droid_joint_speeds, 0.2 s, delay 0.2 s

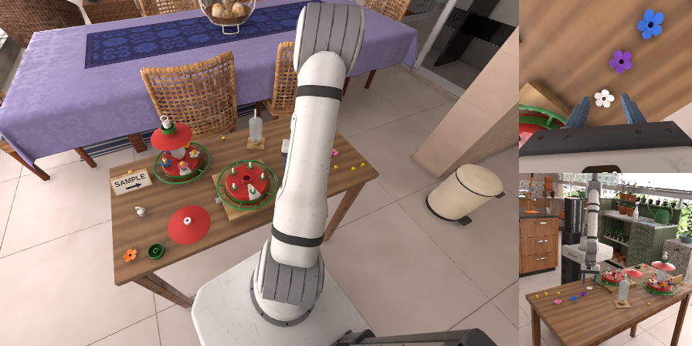R joints 41 35 119 1 26 1, 408 -301 52, 1 0 -100, -68 -73 -1, 54. Torso joints 476. Base. Head -31 52. Camera -12 111 740, 53 -32 -79, -51 -86 0

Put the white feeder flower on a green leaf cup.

[-0.01, 0.08, 0.09, 0.01, -0.17, -0.10, 0.51, 0.000, 0.000, 0.000, 0.00, 0.00, 0.00]
